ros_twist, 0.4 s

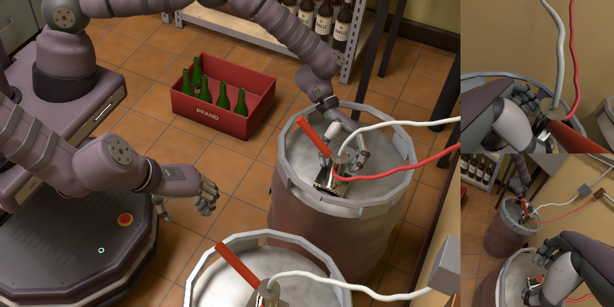R 558 -97 755, 9 0 -100, 57 82 6, 50, tips 15 9 140, 21 74 140, 4 75 140, -13 75 136, -27 78 121. L 759 326 551, 20 -76 -61, -97 -25 0, 60, tips 15 -4 139, 21 -79 141, 4 -79 140, -12 -80 136, -27 -84 121. Camera 919 -581 1636, -30 57 -77, 88 47 0

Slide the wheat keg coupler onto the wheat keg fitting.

right_twist: {linear: {x: 0.000, y: 0.000, z: 0.000}, angular: {x: 0.00, y: 0.00, z: 0.00}}
right_gripper: {position: 0.050}
right_thumb: {thumb_x: 0.000, thumb_y: 0.000, thumb_z: 0.000}
right_index: {index_x: 0.000, index_y: 0.000, index_z: 0.000}
right_middle: {middle_x: 0.000, middle_y: 0.000, middle_z: 0.000}
right_ring: {ring_x: 0.000, ring_y: 0.000, ring_z: 0.000}
right_little: {little_x: 0.000, little_y: 0.000, little_z: 0.000}
left_twist: {linear: {x: 0.002, y: -0.003, z: -0.002}, angular: {x: 0.00, y: 0.00, z: 0.00}}
left_gripper: {position: 0.049}
left_thumb: {thumb_x: 0.001, thumb_y: -0.011, thumb_z: 0.000}
left_index: {index_x: 0.000, index_y: 0.016, index_z: 0.000}
left_middle: {middle_x: 0.000, middle_y: 0.014, middle_z: 0.000}
left_ring: {ring_x: 0.000, ring_y: 0.016, ring_z: 0.000}
left_little: {little_x: 0.000, little_y: 0.016, little_z: 0.000}
